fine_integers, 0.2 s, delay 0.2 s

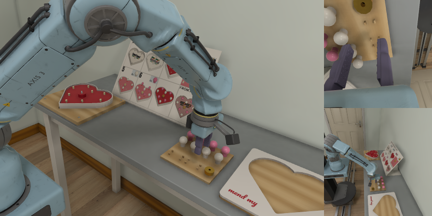R 456 -335 884, -1 1 -100, -100 2 1, 37. Base. Camera -73 -570 1303, 73 50 -47, 60 -80 6
45572,-33469,88416,21999,-22426,-118,3734,0,0,0

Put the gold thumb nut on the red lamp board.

45340,-36917,86700,21989,-22408,-93,3735,0,0,0
